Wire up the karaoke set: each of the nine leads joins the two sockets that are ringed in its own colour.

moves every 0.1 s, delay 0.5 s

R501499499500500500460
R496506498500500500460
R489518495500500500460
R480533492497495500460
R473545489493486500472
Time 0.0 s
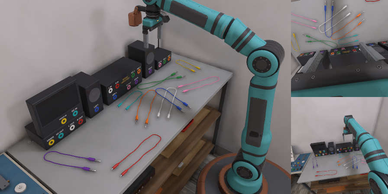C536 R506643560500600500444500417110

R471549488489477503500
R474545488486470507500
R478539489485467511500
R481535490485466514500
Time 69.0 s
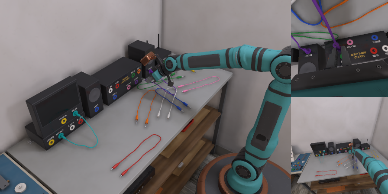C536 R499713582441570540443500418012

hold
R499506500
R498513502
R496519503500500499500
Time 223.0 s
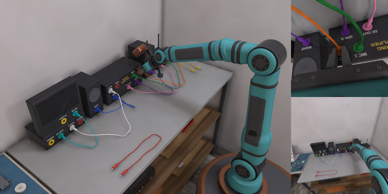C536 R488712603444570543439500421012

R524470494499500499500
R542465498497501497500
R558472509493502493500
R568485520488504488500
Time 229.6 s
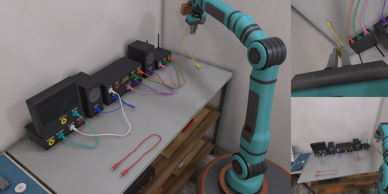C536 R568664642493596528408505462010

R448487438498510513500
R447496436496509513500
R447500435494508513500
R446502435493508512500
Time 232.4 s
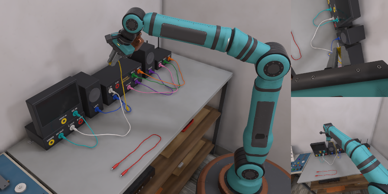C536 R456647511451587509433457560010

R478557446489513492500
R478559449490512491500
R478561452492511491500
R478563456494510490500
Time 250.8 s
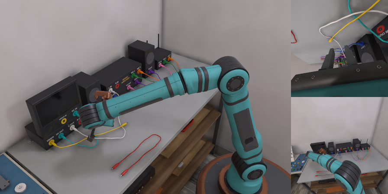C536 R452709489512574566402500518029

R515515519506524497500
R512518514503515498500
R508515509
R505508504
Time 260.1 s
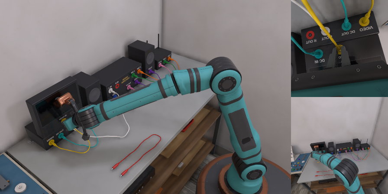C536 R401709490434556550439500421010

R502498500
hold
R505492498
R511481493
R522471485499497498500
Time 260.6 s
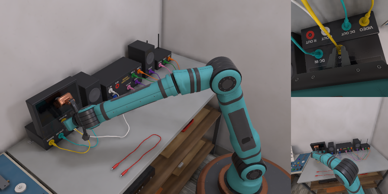C536 R401709490434556551439500421016

R535467476499491493500
R543473471498485487500
R543484471497480482500
R538494473496477480500
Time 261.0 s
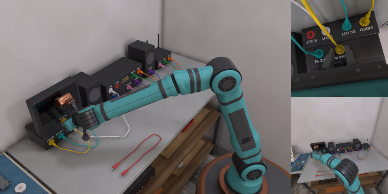C536 R401709490435556551439501421028

R535502476495474480500
R533506476494471482500
R533508477493469485500
R533508477492468488500
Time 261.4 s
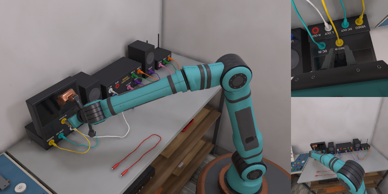C536 R410700484435560546445504417028

R533508478492467491500
R533509478491467495500
R533509478490467498500
R533509478490468502500
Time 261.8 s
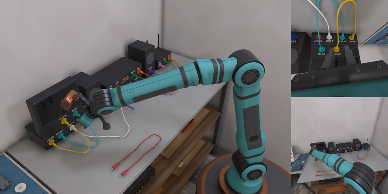C536 R422700475440576525471509405028

R533508478489469506500
R533508478489471509500
R534509479489473512500
R534509479490475515500
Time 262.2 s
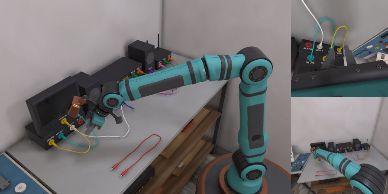C536 R433703468445584498508503400028

R534510479491477518500
R536512478492480519500
R538516477493483519500
R536520478495487514500
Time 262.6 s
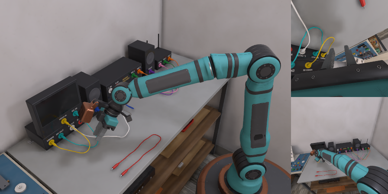C536 R443707460447579470542493410028

R529524483497492508500
R519522489
R511514494499498501500
hold
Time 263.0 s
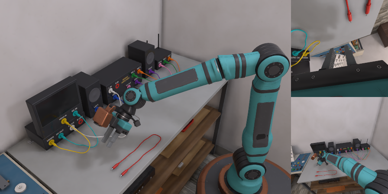C536 R454710453445565448566495425028

hold
hold
hold
R498508497500499500500
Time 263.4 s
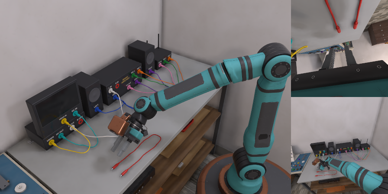C536 R464718447444556439574501433028

R495518495500498499500
R494526494
R495528495500498499500
R497524497
R499519498
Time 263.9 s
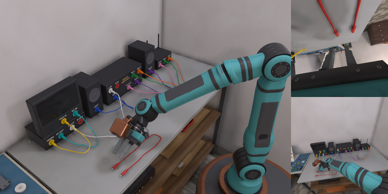C536 R465719446444555438575500433028

R500512499
hold
hold
hold
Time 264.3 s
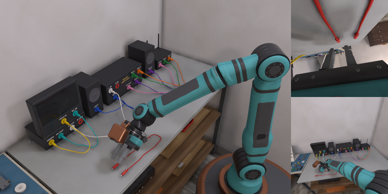C536 R463727444446556437576500435028

hold
R502498501500500500471
hold
hold
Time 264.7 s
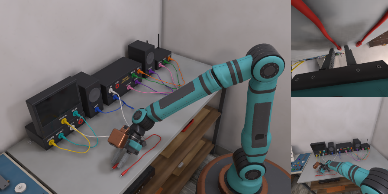C536 R462732444447556437576500435028

R501499500
hold
hold
hold
R504485504500500501500
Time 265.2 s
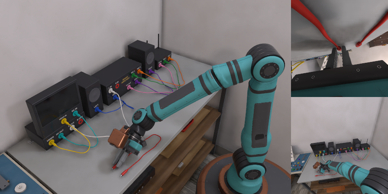C536 R462732444447556437576500435011

R507471509501501500500
R509455516502504498500
R508449522504508494500
R502453526506513489500
R496463527507517485500
R490473528508520484500
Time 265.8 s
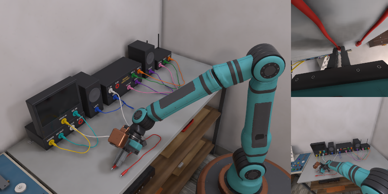C536 R462730444447556437576500435009

R486480529509523484500
R483486530510525486500
R481490530510527488500
R479495530510529491500
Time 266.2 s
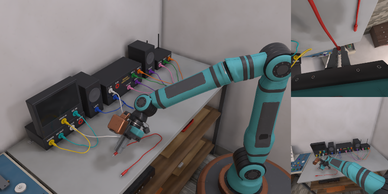C536 R464716451446563444570497428009

R478498530510530493500
R477500529510531496500
R477500529509531499500
R477502528509531503500
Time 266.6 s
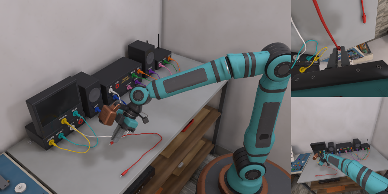C536 R460710460447577465549493413009

R477502528509530506500
R477502528508529509500
R477502528507528512500
R478503527506527514500
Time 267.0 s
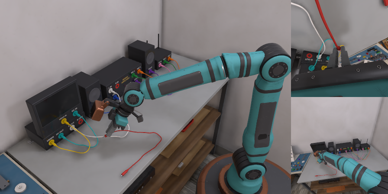C536 R452709470447584491517501401009

R478503527505525517500
R477505527504523519500
R475506528503520520500
R472509531502518518500
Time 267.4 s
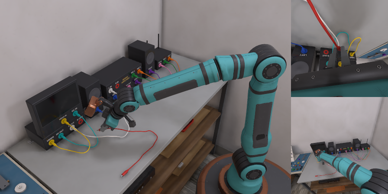C536 R444710480443581518483509402009

R469513533501515516500
R471514530500510511500
R475515524
R485510514
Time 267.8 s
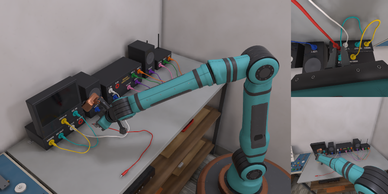C536 R437711489437568538455509411009

R493504507
hold
hold
R501499501
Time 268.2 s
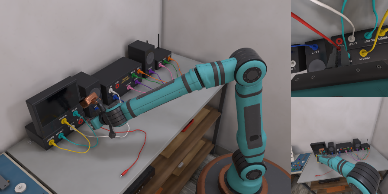C536 R427716499434557549441501420009

hold
hold
R500505501
R498512502500501500500
R496518504
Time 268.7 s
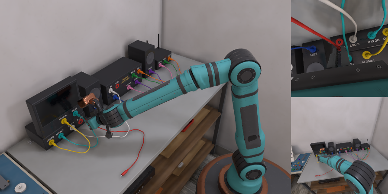C536 R424718501434556550440500420009

R494519505
R493515507
R493510507
R493504507
R493500506
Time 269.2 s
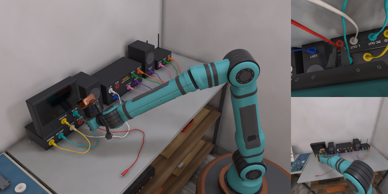C536 R423721502434556550440500420009

R494498506
R494498505
R494499505
R494499505
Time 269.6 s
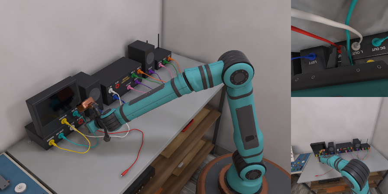C536 R420726504435557550439500421009

R495500505
R495499505
R494499505
R494499506
